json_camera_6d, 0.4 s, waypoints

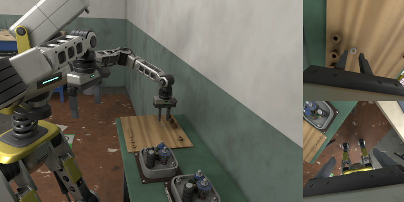R -206 18 761, -5 91 40, -37 36 -86, 110. L 62 92 1246, -6 92 40, -97 4 -23, 33. Base. Camera 621, 5 -91 -40
{"right": {"position": [-0.206, 0.018, 0.761], "rotation": [0.928, 0.194, -0.318, -0.369, 0.356, -0.858], "gripper": 0.110}, "left": {"position": [0.062, 0.092, 1.246], "rotation": [0.226, 0.399, -0.889, -0.972, 0.039, -0.230], "gripper": 0.033}, "base": [0.000, 0.000, 0.000]}

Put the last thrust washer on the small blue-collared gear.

{"right": {"position": [-0.206, 0.018, 0.761], "rotation": [0.928, 0.194, -0.318, -0.369, 0.356, -0.859], "gripper": 0.110}, "left": {"position": [0.061, 0.118, 1.259], "rotation": [0.226, 0.400, -0.888, -0.973, 0.041, -0.229], "gripper": 0.033}, "base": [0.000, 0.000, 0.000]}
